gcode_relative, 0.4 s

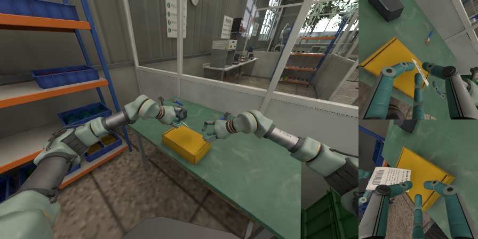R 632 -28 150, 41 61 -67, -38 -56 -74, 28, tips 0 -23 146, 19 11 146, -19 11 146. L 648 122 213, 67 -43 -60, 38 -49 78, 20, tips 0 18 147, 15 -9 146, -16 -9 146. Base. Camera 115 17 561, 83 16 -54, 19 -98 0

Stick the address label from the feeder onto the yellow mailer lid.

T1 G91 G1 X2.2 Y-0.8 Z-1.5 A0.1 B-0.3 C1.1 S31.7
T2 G91 G1 X9.0 Y-17.4 Z1.1 A-4.7 B4.2 C5.3 S19.9
T2 M100 (middle) 1.1 0.1 0.0
